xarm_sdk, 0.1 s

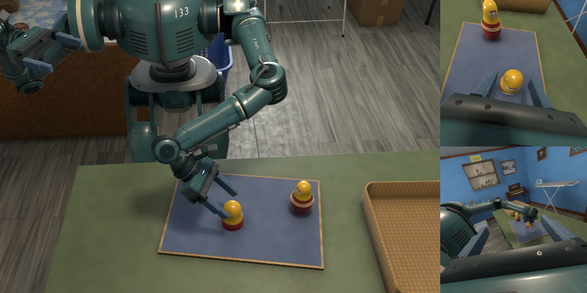R 282 -230 1140, 41 91 -7, 91 -41 -2, 110. L 549 159 863, 26 68 -68, 94 -35 1, 66. Base. Camera 1231 128 1703, -73 2 -69, 5 100 -2
right.set_servo_cartesian([281.6, -229.7, 1140.4, -165.0, -85.8, 50.7])
right.set_gripper_position(850)
left.set_servo_cartesian([548.8, 159.1, 862.6, 179.4, -46.9, 70.0])
left.set_gripper_position(506)
base.move(0.0, 0.0, 0.0)

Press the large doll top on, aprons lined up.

right.set_servo_cartesian([281.5, -229.7, 1140.5, -165.4, -85.9, 51.1])
left.set_servo_cartesian([551.5, 165.1, 850.2, 179.3, -46.8, 70.0])
base.move(-0.1, 0.1, 0.0)
